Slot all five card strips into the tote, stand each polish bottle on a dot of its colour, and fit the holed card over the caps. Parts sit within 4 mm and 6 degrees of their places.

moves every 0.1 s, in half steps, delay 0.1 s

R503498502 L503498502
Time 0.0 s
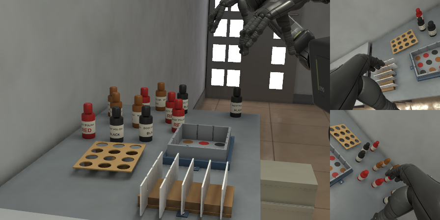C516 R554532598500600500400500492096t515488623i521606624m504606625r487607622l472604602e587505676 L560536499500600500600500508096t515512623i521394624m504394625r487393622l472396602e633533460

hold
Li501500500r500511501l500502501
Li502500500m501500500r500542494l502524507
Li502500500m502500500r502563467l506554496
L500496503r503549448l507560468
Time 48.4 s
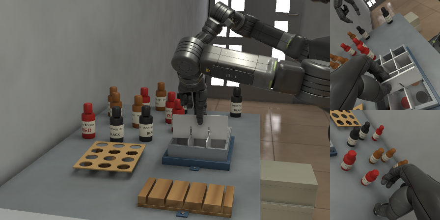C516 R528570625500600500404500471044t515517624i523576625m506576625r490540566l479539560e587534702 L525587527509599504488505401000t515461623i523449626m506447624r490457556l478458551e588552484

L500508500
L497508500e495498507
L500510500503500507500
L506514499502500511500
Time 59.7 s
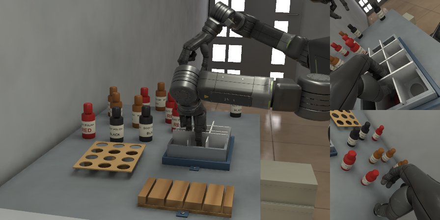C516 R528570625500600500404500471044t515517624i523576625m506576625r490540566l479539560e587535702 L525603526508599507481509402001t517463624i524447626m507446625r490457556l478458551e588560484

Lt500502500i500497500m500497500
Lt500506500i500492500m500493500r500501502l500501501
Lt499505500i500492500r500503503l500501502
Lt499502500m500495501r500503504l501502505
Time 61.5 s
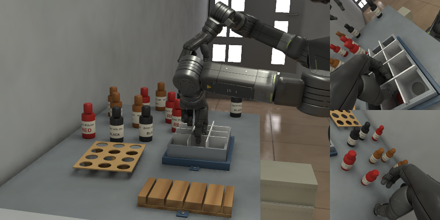C516 R528570625500600500404500471044t515517624i523576625m506576625r490540566l479539560e587535702 L525599526500600500478500402015t516468624i524438626m506438625r490460566l479461559e589557482

hold
R501498498
R499496487500496500500 L502496501t499506500i500494500m500494500
R497496473500490500500 L502492501t499512500i500488500m500488500
R489494446500480500500 L501478498t500513500i500487500m500487500
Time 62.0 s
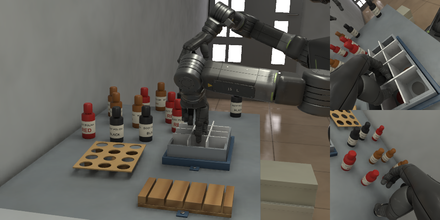C516 R528570623500600500405500470044t515517624i523576625m506576625r490540566l479539560e585534701 L525599526500600500478500402022t515472624i524434626m506434625r490460566l479461559e589557482

R481492423500472500500 L503462495500496500500
R477490408500466500500 L511442478500480500500
R479490409500466500500 L518434457500462500500e548470453
R486492426499474502500 L526436432499442502500
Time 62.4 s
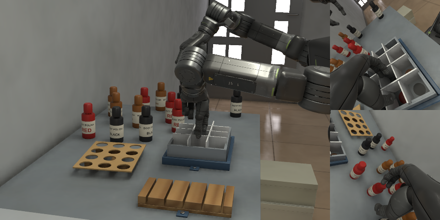C516 R524569609501600500412501453044t515517624i523576625m506576625r490540566l479539560e577533690 L526592524500600500485500401044t515482624i524424626m507423625r490460566l479461559e593553478

R491494450499482502500 L532448420500428500500
R496496478 L534460414500422500500
L534462414500420500500
L533462415500422500500
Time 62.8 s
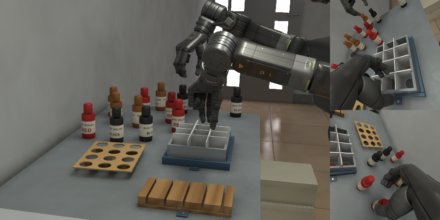C516 R522568600500600500417500444044t515517624i523576625m506576625r490540566l479539560e574534685 L531583509500600500531500405044t515483624i524423626m507423625r490460566l479461559e611550465

L533460415500422500500e593490455
L534460414500422500500
R502498501 L534460414500420500500
L534462414500420500500
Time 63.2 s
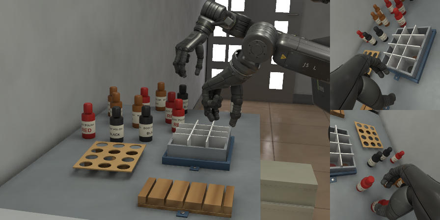C516 R522568600500600500417500444044t515517624i523576625m506576625r490540566l479539560e574533686 L538576493500600500573500432044t515483624i524423626m507423625r490460566l479461559e628549458

L533462415500422500500
L533460415500422500500
L533460415500422500500
L533460418500422500500
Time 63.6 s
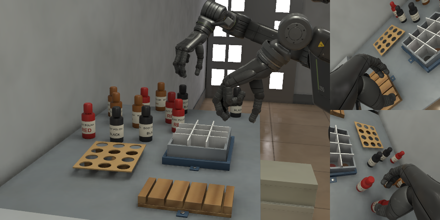C516 R522568600500600500417500444044t515517624i523576625m506576625r490540566l479539560e574533685 L544569476500600500597500478044t515483624i524423626m506423625r490460566l479461559e639550455

L535462417498422499500
L533462418498422499500
L530464423500428500500
L523472440500444500500
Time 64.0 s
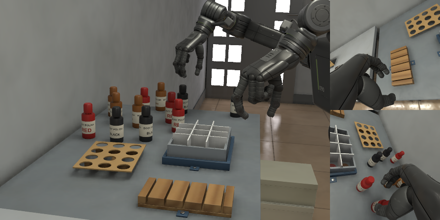C516 R522568600500600500417500444044t515517624i523576625m506576625r490540566l479539560e574534685 L551562458500600500594500533044t515483624i524423626m506423625r490460566l479461559e642551455

L516480460500462500500
L508488481498480499500
hold
hold
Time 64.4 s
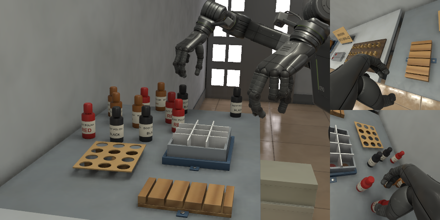C516 R522568600500600500417500444044t515517624i523576625m506576625r490540566l479539560e574534685 L553559453500600500587500549044t515483624i524423626m506423625r490460566l479461559e642550455

hold
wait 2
L501498506
hold
hold
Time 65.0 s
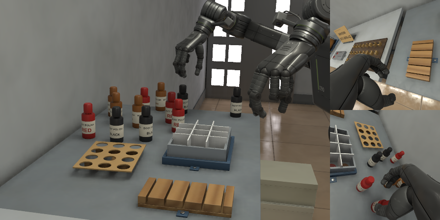C516 R522568600500600500417500444044t515517624i523576625m506576625r490540566l479539560e574534685 L553559453500600500587500549044t515483624i524423626m506423625r490460566l479461559e642550455

hold
B501501499
B505507490
B514517474
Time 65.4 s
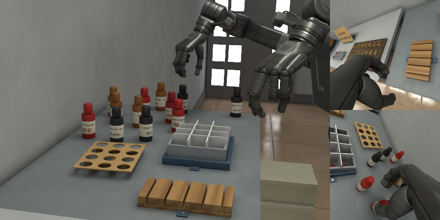C516 R522568601500600500417500445044t515517624i523576625m506576625r490540566l479539560e574533685 L552559454500600500588500548044t515483624i524423626m506423625r490460566l479461559e640550454

B524529455
B532538442
B536543436
B536542436
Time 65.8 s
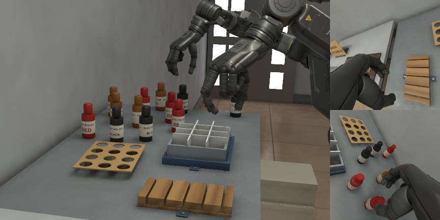C516 R513568607500600500409500458044t515517624i523576625m506576625r490540566l479539560e578534683 L520560457500600500594500534044t515483624i524423626m506423625r490460566l479461559e608550444

B531536443
B524528455
B514517474
hold
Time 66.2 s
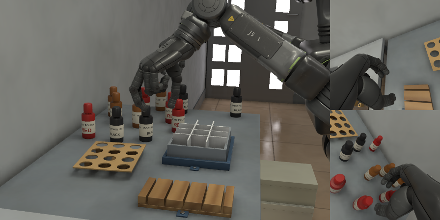C516 R506568614500600500404500470044t515517624i523576625m506576625r490540566l479539560e582534681 L493560464500600500598500522044t515483624i524423626m506423625r490460566l479461559e579550440

hold
hold
hold
hold
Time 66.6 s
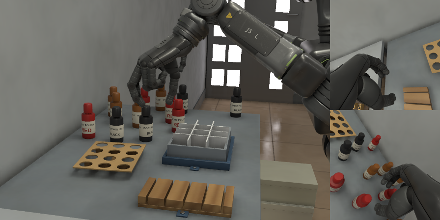C516 R508568614500600500405500470044t515517624i523576625m506576625r490540566l479539560e582533681 L495559465500600500598500522044t515483624i524423626m506423625r490460566l479461559e580550440

hold
hold
hold
R503498502 L503496502
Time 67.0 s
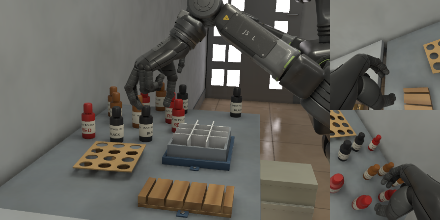C516 R507568614500600500405500470044t515517624i523576625m506576625r490540566l479539560e581534680 L494559464500600500598500522044t515483624i524423626m506423625r490460566l479461559e579550440

R500512500e487534501 L500510503e489520502
R497532500500500497500e475572504 L496532502500500497500e481550506
R498554503e464604506 L496550502e471578506
R498554503e464606509 L498552503e468592507
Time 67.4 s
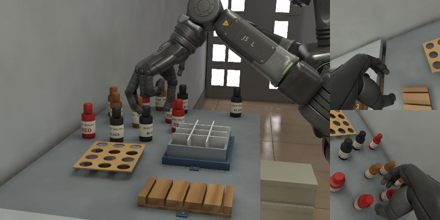C516 R506575614502600500405501470044t515517624i523576625m506576625r490540566l479539560e577544681 L493567464501600500598499522044t515483624i524423626m506423625r490460566l479461559e577558441

R503542502e468596507 L503542502e473588508
R507522500500500503500e473572503 L510522500500500503500e475572507
R510500500e484542498 L511500498e481544506
Le489520505
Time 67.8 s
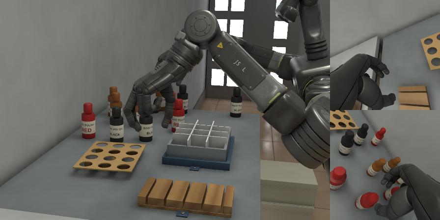C516 R506580614501600500405500470044t515517624i523576625m506576625r490540566l479539560e572559682 L493571464501600500598499522044t515483624i524423626m506423625r490460566l479461559e572572442

hold
R502502501500500500500
hold
Rt500501500i500499500
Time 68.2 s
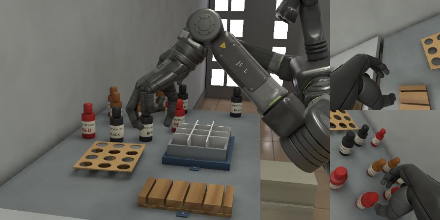C516 R507579613500600500405500470044t515517624i523576625m506576625r490540566l479539560e572559682 L494571464500600500598500522044t515483624i524423626m506423625r490460566l479461559e572572442

R504520501t500505500i500495500m500495500
R507552500
R507566500t500505500i500495500m500495500
R504552501t500504500i500495500m500495500
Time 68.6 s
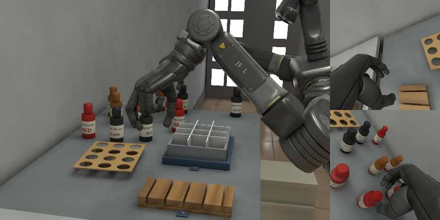C516 R507588613500600500405500470033t515523624i523570625m506570625r490540566l479539560e573563683 L494571464501600500598499522044t515483624i524423626m506423625r490460566l479461559e572572442

R502526501t500504500i500495500m500495500
R502510501t500504500i500495500m500495500
Rt500504500i500495500m500495500
Rt500504500i500495500m500495500
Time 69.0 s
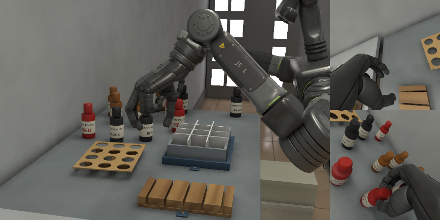C516 R507591613500600500405500470024t515526624i524565626m506565625r490540566l479539560e573565684 L494571464500600500598500522044t515483624i524423626m506423625r490460566l479461559e572572442

Rt500499500i500499500m500495500
Rt500506499i500497499m500498499r500500499l500500499
R502486501t501517495i499493497m500495497r500500497l500500497
R502468501t502525492i498489496m500492495l501500497
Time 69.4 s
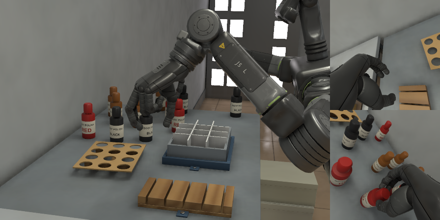C516 R507590613500600500405500470021t515527624i524563625m506563625r490540565l479539559e573565684 L494571464501600500598499522044t515483624i524423626m506423625r490460566l479461559e572572442

R502430501t502522493m500491496r500500497
R503396500t502522493i498488497m500489496r500500497l501501497
R508370489500498500500t503523492i498488496r500500497
R514364473500496500500t503525491i498487495m499488495r500500497l500500498
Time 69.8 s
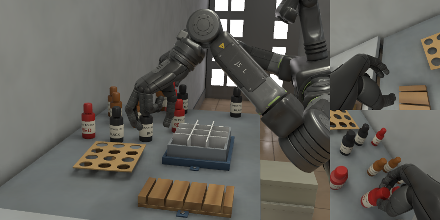C516 R507574613500600500405500470019t515528624i524563625m507563625r491540561l479540555e572557680 L494571464500600500598500522044t515483624i524423626m506423625r490460566l479461559e572572442

R528388444500494500500i498487496r500500497l500500498
R542422410500490500500l500500498
R556464380500488500500
R563498366500486500500r499501498l500501498
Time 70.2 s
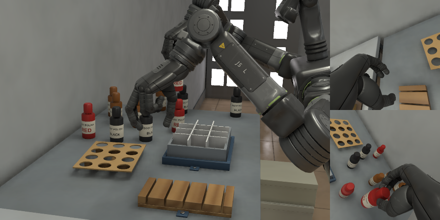C516 R514558598500600500406500465019t515529624i524563626m506563625r491540558l479540553e567546670 L494571464500600500598500522044t515483624i524423626m506423625r490460566l479461559e572572442

R563520363500486500500
R563530363500486500500
R564530361500486500500r500502499l500501499
R564530364499484502500
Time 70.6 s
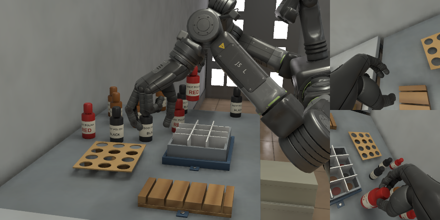C516 R526563572500600501410501456019t515529624i524563626m506563625r490541557l478541551e560542656 L494571464501600500598499522044t515483624i524423626m506423625r490460566l479461559e572572442

R563528366499484502500
R561528369498486499500
R551522389498490499500e490478410
R539516420500492500500e502468435
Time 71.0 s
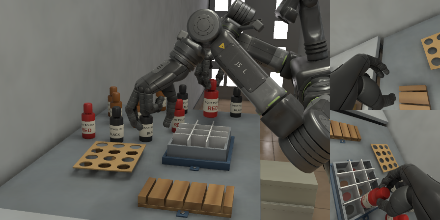C516 R538569545501600500415501448019t515529624i524563626m506563625r490542556l478542551e556540637 L494571464501600500598499522044t515483624i524423626m506423625r490460566l479461559e571572442

R523506457e507472466
Re504486483
R504498498
hold
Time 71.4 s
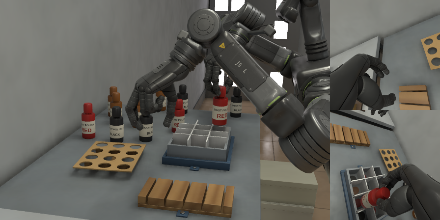C516 R540570541500600501415500447019t515529624i524563626m506563625r490542556l478542551e557536633 L494571464501600500598499522044t515483624i524423626m506423625r490460566l479461559e571572442

R502498501497498500500
hold
hold
R505500503497500500500
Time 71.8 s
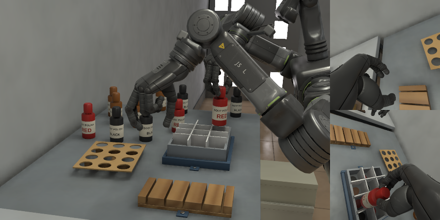C516 R540570541500600500416500446019t515529624i524563626m506563625r490542556l478542551e557536634 L494571464500600500598500522044t515483624i524423626m506423625r490460566l479461559e571572442

R508504503492502501500
R506508502
R503512502
R503528502
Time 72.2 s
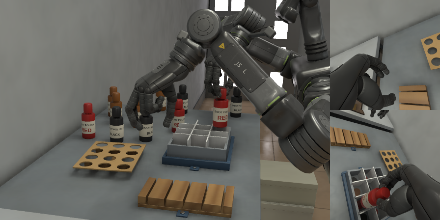C516 R541572541499600496415497447019t515529624i524563626m506563625r490542556l478542551e556538635 L494571464500600500598500522044t515483624i524423626m506423625r490460566l479461559e571572442

R503546502
R503566502
R502574501t502524492i498486495r500501500
R502566501
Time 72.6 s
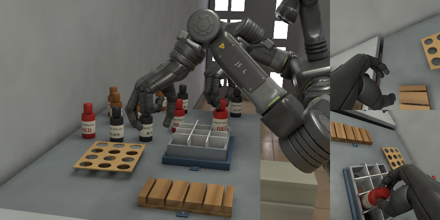C516 R541583541499600496415497447019t515529624i524563626m506563625r490542556l478542551e554543636 L494571464501600500598499522044t515483624i524423626m506423625r490460566l479461559e571572442

R502548501
R504524501
hold
hold
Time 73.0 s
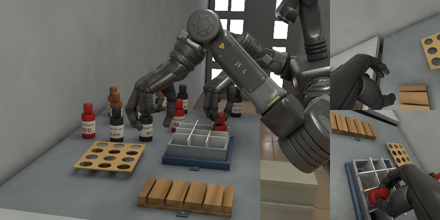C516 R541590541499600496415497447019t515529624i524562625m506563625r490543556l478542551e553546636 L494571464500600500598500522044t515483624i524423626m506423625r490460566l479461559e571572442

hold
hold
hold
R500498503
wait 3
